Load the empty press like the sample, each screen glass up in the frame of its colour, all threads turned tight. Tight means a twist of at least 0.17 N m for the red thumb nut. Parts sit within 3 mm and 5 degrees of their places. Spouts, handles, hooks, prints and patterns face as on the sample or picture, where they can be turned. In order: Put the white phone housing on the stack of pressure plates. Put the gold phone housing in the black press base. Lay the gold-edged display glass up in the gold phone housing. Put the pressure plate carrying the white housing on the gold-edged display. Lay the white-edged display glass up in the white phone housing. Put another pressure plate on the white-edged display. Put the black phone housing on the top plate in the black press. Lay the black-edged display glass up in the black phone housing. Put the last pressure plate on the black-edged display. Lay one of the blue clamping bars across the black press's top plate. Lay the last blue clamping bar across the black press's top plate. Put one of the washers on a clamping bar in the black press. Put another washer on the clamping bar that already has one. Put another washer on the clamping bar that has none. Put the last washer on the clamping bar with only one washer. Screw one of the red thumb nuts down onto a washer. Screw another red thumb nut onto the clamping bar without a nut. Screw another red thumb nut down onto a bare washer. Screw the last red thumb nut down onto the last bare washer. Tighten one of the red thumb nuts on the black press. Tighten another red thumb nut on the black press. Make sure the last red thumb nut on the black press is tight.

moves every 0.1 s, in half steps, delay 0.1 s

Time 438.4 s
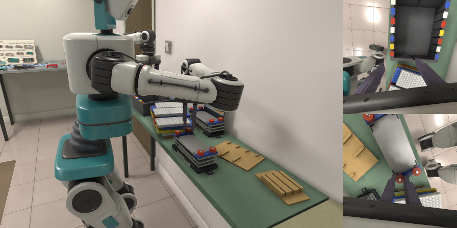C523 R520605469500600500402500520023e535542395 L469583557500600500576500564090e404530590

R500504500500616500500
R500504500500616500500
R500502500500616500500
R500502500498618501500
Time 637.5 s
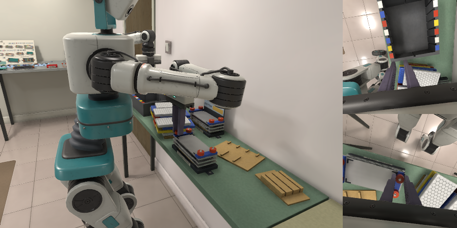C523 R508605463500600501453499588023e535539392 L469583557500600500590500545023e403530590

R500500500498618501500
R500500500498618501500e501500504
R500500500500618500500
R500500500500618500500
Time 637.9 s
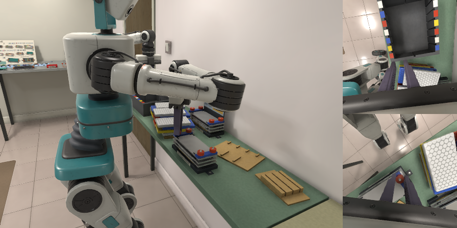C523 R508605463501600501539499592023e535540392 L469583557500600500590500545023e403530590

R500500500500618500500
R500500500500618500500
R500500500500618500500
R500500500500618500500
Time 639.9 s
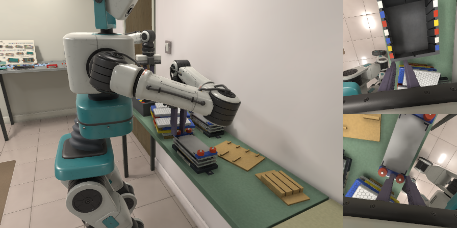C523 R508605463499600499428499431033e533551393 L469583557500600500590500545023e403530590

R500500500500398500500
R499500498500390500500
R499500498500388500500
R500498500500390500500
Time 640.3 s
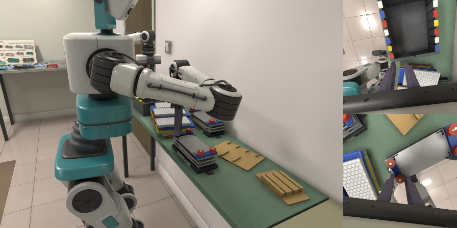C523 R508606463500600499493499400030e534547394 L469583557500600500589500545023e403530590

R501498502501390502500
R500500500501388502500
R500502500500388500500
R500500500500388500500
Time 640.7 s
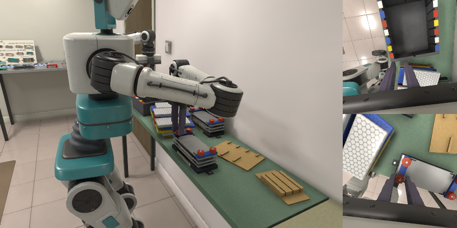C523 R508605463500600499569499428030e535545393 L469583557500600500590500545023e403530590

R501500502500388500500
R500500500500390500500
R500500500500390500500
R500500500501388502500
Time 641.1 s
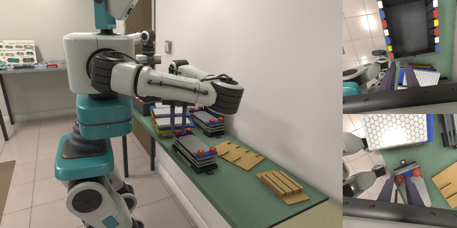C523 R508605463501600499600499503030e535543393 L469583557500600500590500545023e403530590

R500500500501390502500e502482493
R500500500500404500500
R500498500500424500489
R498500501500452500500
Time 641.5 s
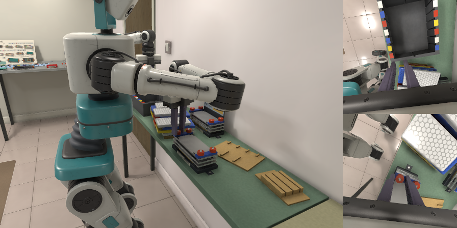C523 R508605463501600500568499573030e535540393 L469583557500600500590500545023e403530590

R500500500500478500500
hold
hold
R500500500500500500493
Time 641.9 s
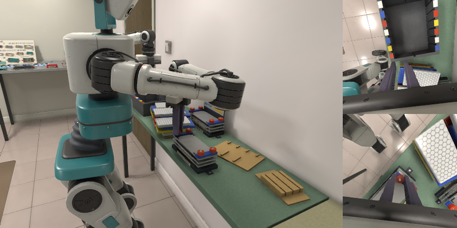C523 R508605463501600501550499587024e535540393 L469583557500600500590500545023e403530590

R500500500500500500504
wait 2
R500500500500532500500
R500500500500566500500
R500500500500590500500
R500500500500604500500
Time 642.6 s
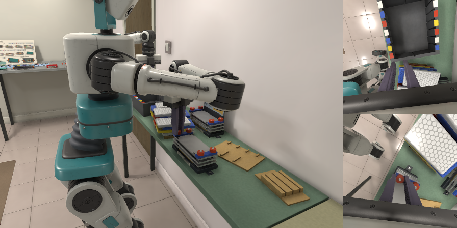C523 R508605463501600500575499566024e535540393 L469583557500600500590500545023e403530590

R500500500500612500500
R500500500500614500500
R500500500500614500500
R500500500500614500500
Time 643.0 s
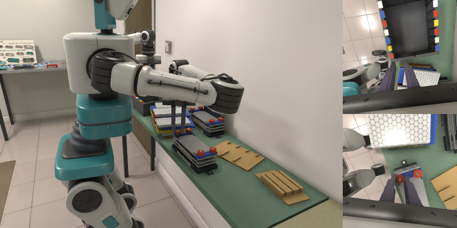C523 R508605463501600500599499489024e535543393 L469583557500600500590500545023e403530590

R500500500500616500500
R500500500500616500500
R500500500500614500500
R500500500500614500500e498508501
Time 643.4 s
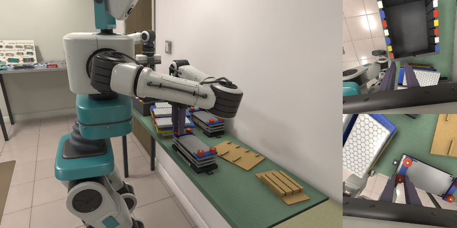C523 R508605463500600499557499418024e534546393 L469583557500600500590500545023e403530590

R500500500500614500500
R500500500500614500500
R500500500500614500500
R500500500500612500500
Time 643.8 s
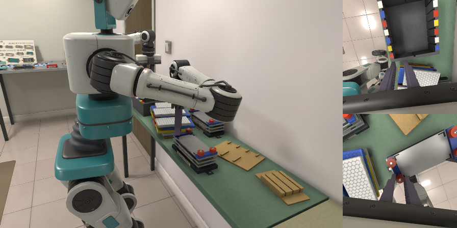C523 R508605463499600500476499403024e534548393 L469583557500600500590500545023e403530590

R500500500500600500500
R500500500500580500510e499502503
R500500500500546500508
hold
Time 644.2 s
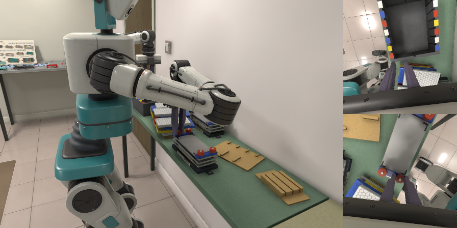C523 R508605463499600500421499438024e533550393 L469583557500600500590500545023e403530590

hold
hold
hold
R500502500498494501500
R500500500498484501500
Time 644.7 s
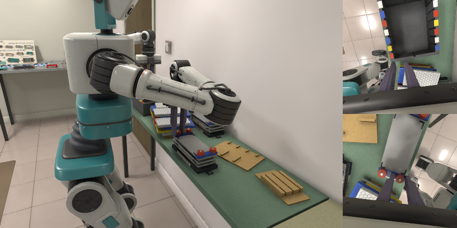C523 R508605463499600500420499440032e533550393 L469583557500600500590500545023e403530590

R500500500500460500500
R500500500502436499500
R500500500500412500500
R500500500500394500500
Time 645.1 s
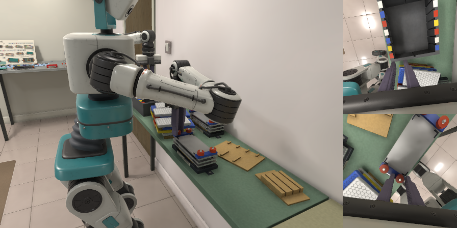C523 R508606463499600500447499415032e534549393 L469583557500600500590500545023e403530590

R500500500500386500500
R501500497500386500500
R500500500500386500500
R500500500500386500500
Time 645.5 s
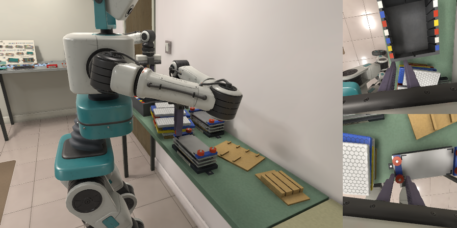C523 R508606463500600499528499404032e534547393 L469583557500600500590500545023e403530590

R500500500500386500500
R500500500500386500500
R500500500501384502500
R500500500501384502500
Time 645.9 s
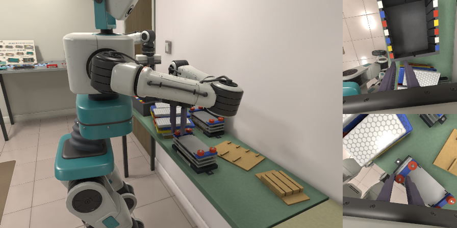C523 R508606463501600499591499458032e535545393 L469583557500600500590500545023e403530590

R500500500500386500500
R500498500500386500500e502484499
R501498502500386500500
R501500502500386500500
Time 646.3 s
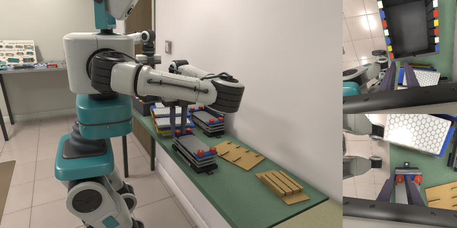C523 R508605463501600500591499542032e535542393 L469583557500600500590500545023e403530590

R500500500500386500500
R500500500500386500500
R500500500500386500500
R500500500500384500500
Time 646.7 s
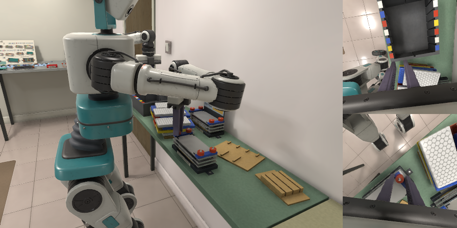C523 R508606463501600501528499596032e535540392 L469583557500600500590500545023e403530590

R500500500500384500500
R500500500498386501500
R500500500498386501500
R498500501500386500500
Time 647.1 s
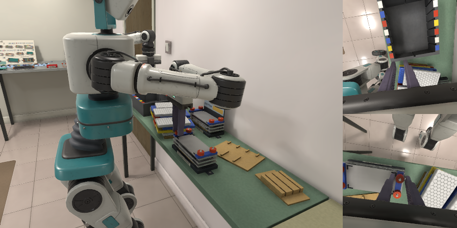C523 R508606463500600501445499584032e535539392 L469583557500600500590500545023e403530590

R500500500500386500500e502486499
R499500498500388500500
R500500500500402500500
R500500500500420500485
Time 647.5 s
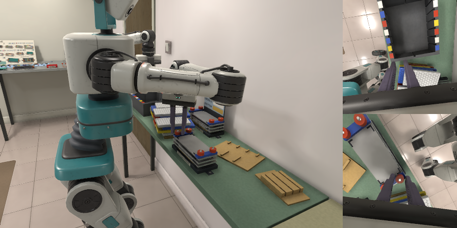C523 R508606463499600500401499515032e536537392 L469583557500600500590500545023e403530590

R500500500500450500500
R500500500500478500500
R500500500500494500500
hold
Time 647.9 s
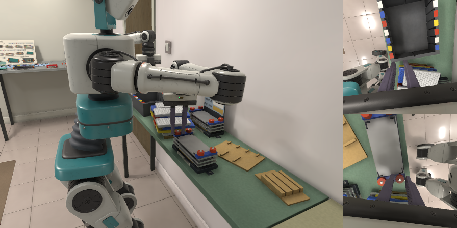C523 R508606463499600500401499484026e536536393 L469583557500600500590500545023e403530590

hold
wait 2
R500500500500542500490
R500500500500586500500
R500500500500602500500
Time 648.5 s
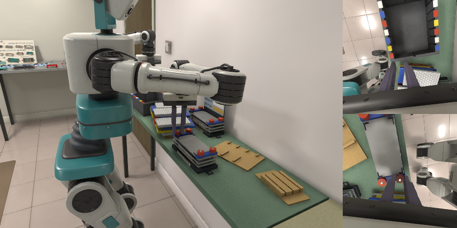C523 R508606463499600500400499496022e536536393 L469583557500600500590500545023e403530590

R500500500500598500500
R500500500500582500500
R500500500500568500500
R500500500500570500500
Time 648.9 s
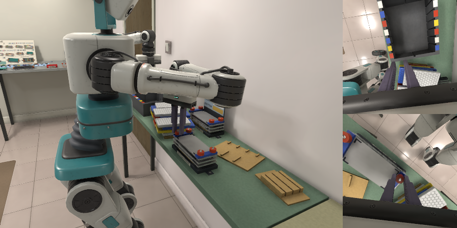C523 R508606463499600501419499559022e535538392 L469583557500600500590500545023e403530590

R500500500500578500500e500498500
R500500500500584500500
R500500500500586500500
R500500500500588500500
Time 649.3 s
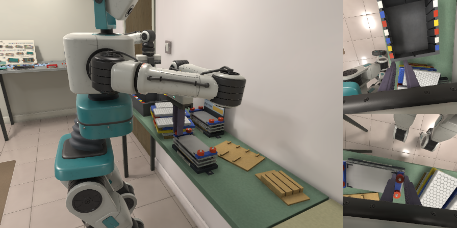C523 R508606463500600501459500591022e535538392 L469583557500600500590500545023e403530590

R500500500500588500500
R501500502503578501490
R503500501503564501490
R502500499500546500490
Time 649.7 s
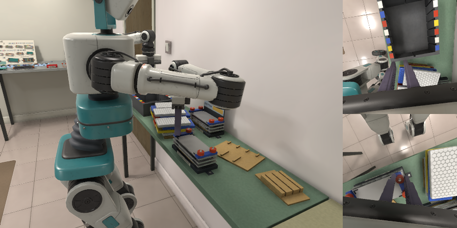C523 R508606463500600501513499599025e535539393 L469583557500600500590500545023e403530590

R500500500500530500500
R500500500500516500500
hold
hold
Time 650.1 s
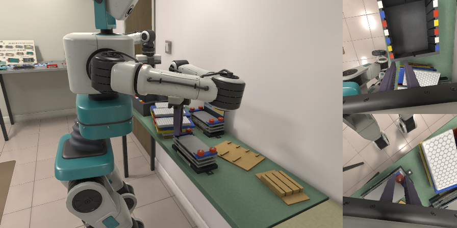C523 R508606463501600501533499594023e535540392 L469583557500600500590500545023e403530590

hold
hold
R500500500500536500500
R500502500500564500500
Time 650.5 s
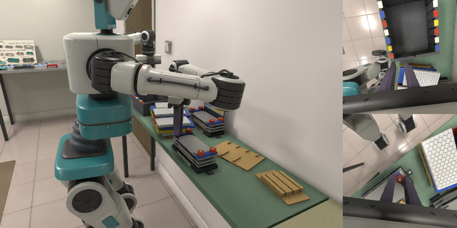C523 R508606463500600501537499593023e535540392 L469583557500600500590500545023e403530590

R500502500500554500500
R500502500500532500500
R500502500500520500500
hold
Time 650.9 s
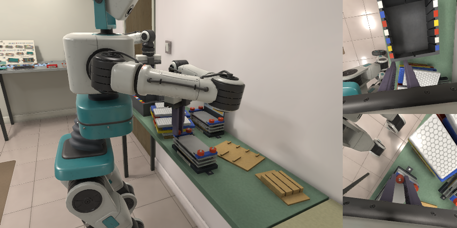C523 R508606463501600500562499579023e535541393 L469583557500600500590500545023e403530590

hold
R502500499502508499510
R502500499502506499509
R502500499500506500500
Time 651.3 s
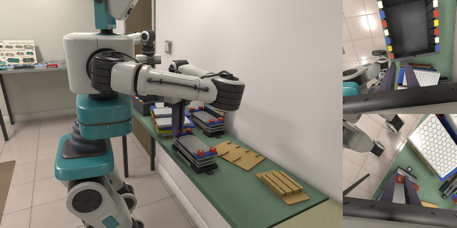C523 R508606463501600500563499578023e535541393 L469583557500600500590500545023e403530590

hold
hold
hold
hold
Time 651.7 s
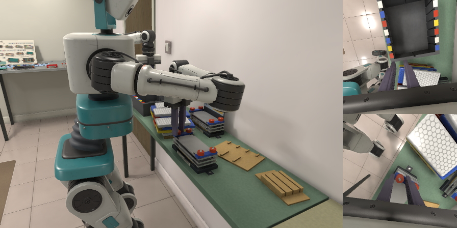C523 R508606463501600500565499576032e535541393 L469583557500600500590500545023e403530590

hold
R498484501
R503468501
R524466511
R544476522499498503500
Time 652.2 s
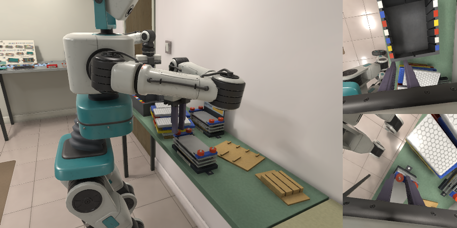C523 R508602463501600501565499576032e535539393 L469583557500600500590500545023e403530590

R554492527
R549508525
R529518514
R510522505
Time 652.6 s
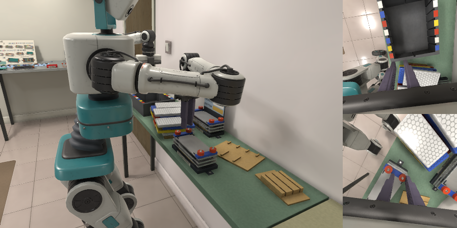C523 R518600468499600500564501577032e536538395 L469583557500600500590500545023e403530590

R500524500
R500522500
R500514500
hold
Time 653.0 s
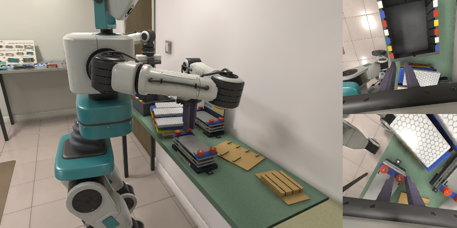C523 R520605469500600500564500577032e535540395 L469583557500600500590500545023e403530590

hold
R500500500500500500485
hold
hold
hold
